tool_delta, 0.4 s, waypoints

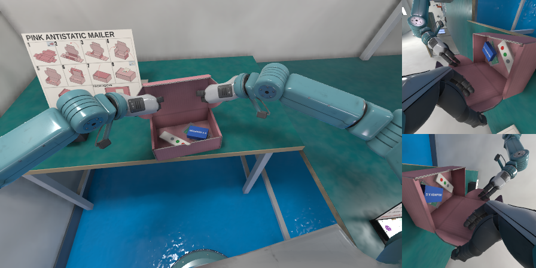R 33 376 467, -18 61 77, -97 0 -23, 53, tips 15 -2 124, 21 64 126, 4 67 126. L -171 376 418, -18 61 77, -97 1 -24, 52, tips 16 2 124, 21 -64 125, 5 -66 125. Base. Head -14 52. Camera 546, 0 78 62, 100 0 0

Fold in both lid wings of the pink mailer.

R502505502500500500478t500503500i500493499m500491499 L503495502500500500477t500479501i500508497m500503498 B500500500
